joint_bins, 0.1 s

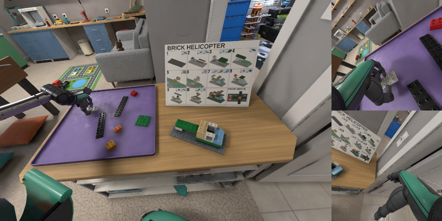R joints 76 79 -13 129 -89 107 -137, 390 -302 357, 0 0 -100, 100 -1 0, 96, tips 15 -12 123, 21 106 124, 4 106 125, -13 107 122, -28 104 102. L joints 119 101 -121 94 61 -44 43, 456 619 19, 0 0 -100, -82 -57 0, 16, tips 17 -24 107, 18 -66 108, 6 -44 65, -10 -40 58, -22 -41 53. Torso joints 167. Base. Camera 180 33 460, 63 30 -71, 36 -93 -8

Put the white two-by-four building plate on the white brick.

129 127 127 128 128 129 128 255 128 128 128 128 128 128 128 128 128 128 128 128 128 128 128 128 131 133 135 135 127 114 2 128 128 128 128 128 128 128 128 128 128 127 127 128 127 127 128 128 128 128
